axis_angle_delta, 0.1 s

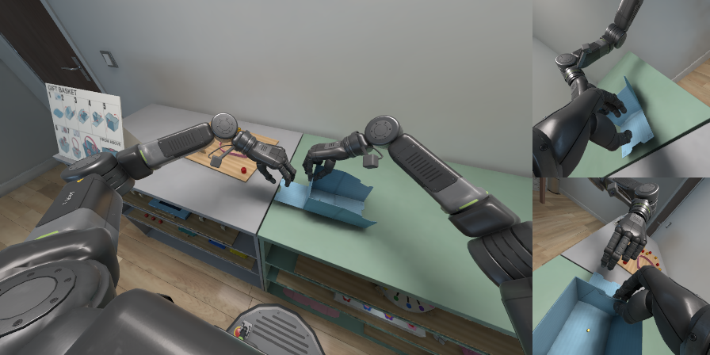R 505 50 100, -8 18 -98, 2 98 17, 0, tips 14 35 123, 23 46 124, 4 48 123, -10 43 56, -22 42 51. L 450 136 104, 11 -33 -94, 3 94 -33, 33, tips 15 -23 124, 24 -71 125, 7 -71 125, -10 -41 65, -21 -39 59. Base. Head 22 44. Camera 94 32 509, 63 27 -73, 37 -93 -2

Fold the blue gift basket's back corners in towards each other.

right position: 0.0 -0.1 0.0; thumb: 0.3 2.3 -0.9; index: -0.4 -1.3 -0.6; middle: 0.1 -0.9 -0.6; ring: 0.0 0.0 0.0; little: 0.0 0.0 0.0
left position: 0.8 2.0 -3.7; rotation: -0.77 0.63 -0.10 5.3; thumb: 0.0 0.0 0.0; index: 0.0 0.0 0.0; middle: 0.0 0.0 0.0; ring: 0.0 -0.1 0.0; little: 0.1 0.1 0.0
base: 0.0 0.0 0.0
